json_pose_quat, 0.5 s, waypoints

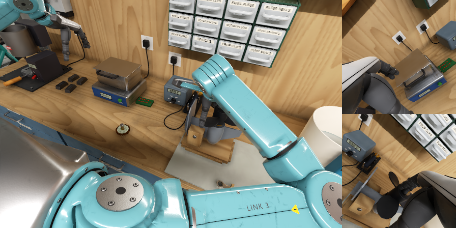R 445 -329 251, 0 0 -100, 96 -29 0, 96, tips 15 -12 123, 21 105 124, 4 105 126. L 522 200 341, 0 0 -100, -100 0 0, 96, tips 15 12 123, 21 -106 124, 4 -106 125. Base. Camera 1 -316 643, 70 19 -69, 29 -96 4
{"right": {"position": [0.445, -0.329, 0.251], "rotation": [0.000, 0.804, 0.595, -0.001], "gripper": 0.096, "thumb": [0.015, -0.012, 0.123], "index": [0.021, 0.105, 0.124], "middle": [0.004, 0.105, 0.126]}, "left": {"position": [0.522, 0.200, 0.341], "rotation": [0.000, 0.707, -0.707, 0.000], "gripper": 0.096, "thumb": [0.015, 0.012, 0.123], "index": [0.021, -0.106, 0.124], "middle": [0.004, -0.106, 0.125]}, "base": [0.000, 0.000, 0.000]}

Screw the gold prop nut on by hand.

{"right": {"position": [0.445, -0.375, 0.251], "rotation": [-0.001, 0.802, 0.597, -0.002], "index": [0.021, 0.106, 0.124], "middle": [0.005, 0.106, 0.125]}, "left": {"position": [0.521, 0.200, 0.341]}}
